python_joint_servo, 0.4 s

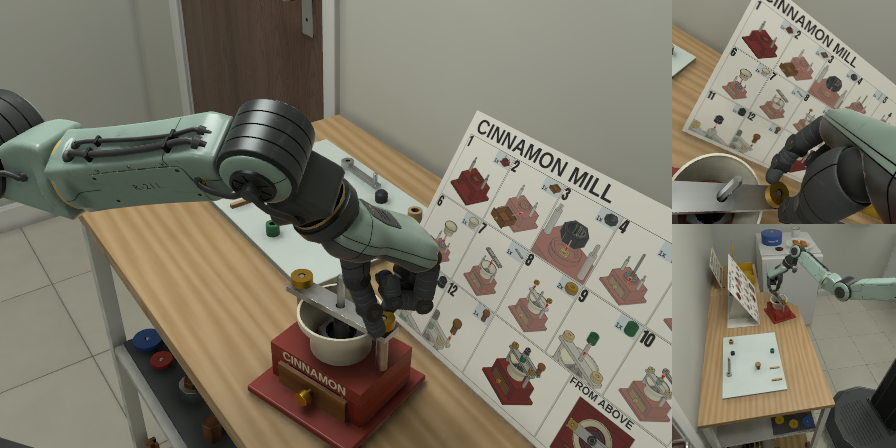R joints 66 57 51 25 -81 -43, 485 -663 148, -1 0 -100, 93 -36 -1, 0, tips 5 45 149, 35 72 150, 8 54 85, -14 51 74. Torso joints 588. Base. Camera 47 -1087 668, 55 63 -55, 75 -66 0
arm.servo_j([1.150, 0.991, 0.887, 0.439, -1.407, -0.751])
arm.gripper.move(0.000)
arm.move_thumb(0.005, 0.045, 0.149)
arm.move_index(0.035, 0.072, 0.150)
arm.move_middle(0.008, 0.054, 0.085)
arm.move_ring(-0.014, 0.051, 0.074)
torso.move(0.588)
base.move(0.000, 0.000, 0.000)

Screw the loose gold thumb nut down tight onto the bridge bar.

arm.move_thumb(0.019, 0.051, 0.146)
arm.move_index(0.027, 0.066, 0.147)
arm.move_middle(0.008, 0.054, 0.084)
